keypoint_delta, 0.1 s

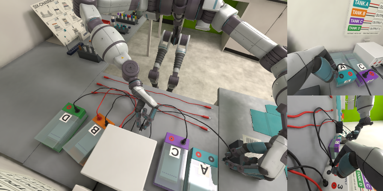R 20 561 275, -23 58 -78, 94 -8 -34, 0, tips 21 43 153, 24 70 155, 9 55 78. L 331 501 118, -54 82 20, 34 -1 94, 0, tips 21 -46 152, 24 -72 154, 9 -55 79. Base. Camera 632, 3 78 62, 100 -4 0

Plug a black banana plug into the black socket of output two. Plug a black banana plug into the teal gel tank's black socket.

R498508496501500500501500500t501508498i501493498m500500500 L493502502502500505499500497t503486495i502514495m500500500 B500500500
